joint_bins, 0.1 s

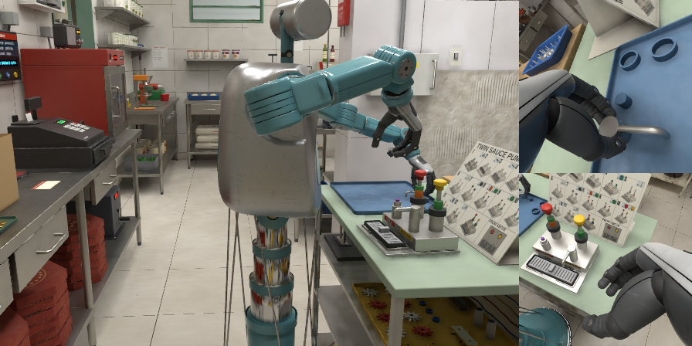R joints 96 107 -73 134 -63 77 -145, 258 -323 334, -35 43 -83, 94 13 -33, 40, tips 15 19 125, 21 74 125, 4 74 125. L joints 66 33 -68 27 112 -55 -73, 598 356 36, 0 0 -100, -67 75 0, 26, tips 15 -26 125, 23 -67 126, 6 -68 125. Torso joints 402. Base. Camera -53 -1414 529, 1 97 -23, 100 -1 0

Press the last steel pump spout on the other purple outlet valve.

128 128 128 128 128 128 128 107 128 128 128 128 128 128 128 128 128 128 128 128 128 128 128 128 26 128 127 127 128 127 127 128 126 127 128 128 128 128
